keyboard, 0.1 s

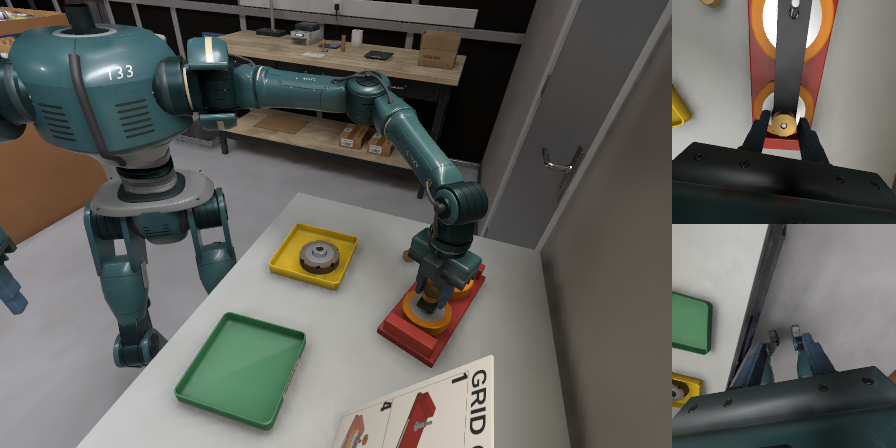R -436 377 283, -1 100 -1, -97 -1 -25, 51. L 202 494 428, 0 100 1, 69 0 -73, 38. Base. Camera 583, 3 61 79, 100 -4 0

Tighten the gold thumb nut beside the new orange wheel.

L> q12
